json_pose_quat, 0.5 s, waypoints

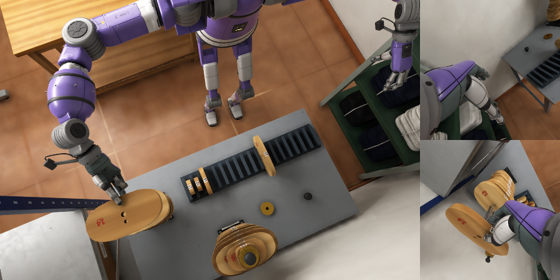R 553 -522 433, 93 37 5, 5 0 -100, 12, tips 15 34 124, 23 62 125, 6 61 125, -10 43 56. L 366 428 323, 0 0 -100, -100 0 0, 96, tips 15 12 123, 21 -106 124, 4 -106 125, -13 -107 122. Base. Camera 630 -283 1187, -23 6 -97, 28 96 0
{"right": {"position": [0.553, -0.522, 0.433], "rotation": [0.595, -0.574, 0.384, -0.410], "gripper": 0.012, "thumb": [0.015, 0.034, 0.124], "index": [0.023, 0.062, 0.125], "middle": [0.006, 0.061, 0.125], "ring": [-0.010, 0.043, 0.056]}, "left": {"position": [0.366, 0.428, 0.323], "rotation": [0.000, 0.707, -0.707, 0.000], "gripper": 0.096, "thumb": [0.015, 0.012, 0.123], "index": [0.021, -0.106, 0.124], "middle": [0.004, -0.106, 0.125], "ring": [-0.013, -0.107, 0.122]}, "base": [0.000, 0.000, 0.000]}

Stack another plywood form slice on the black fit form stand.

{"right": {"position": [0.553, -0.521, 0.395], "rotation": [0.580, -0.586, 0.391, -0.409], "gripper": 0.000, "thumb": [0.014, 0.057, 0.115], "index": [0.021, 0.049, 0.121], "middle": [0.005, 0.049, 0.120]}}
